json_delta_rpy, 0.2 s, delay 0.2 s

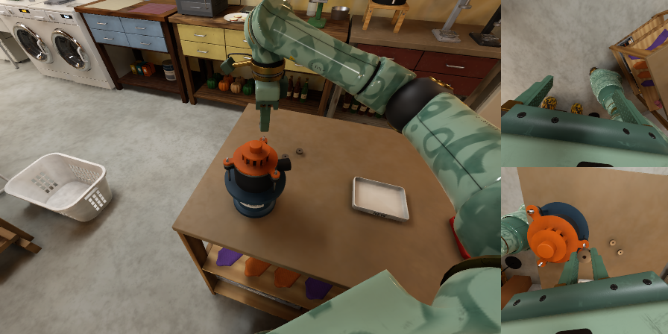R 518 -236 242, 0 0 -100, 92 -40 0, 23. L 404 402 358, 0 0 -100, 0 -100 0, 110. Base. Head -23 48. Camera 122 -30 573, 61 -26 -74, -39 -92 0

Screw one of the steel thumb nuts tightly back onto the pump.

{"right": {"position": {"x": 0.1, "y": -0.9, "z": -11.4}, "rotation": {"roll": 0.2, "pitch": -0.1, "yaw": 0.7}, "grip": 0.00}}
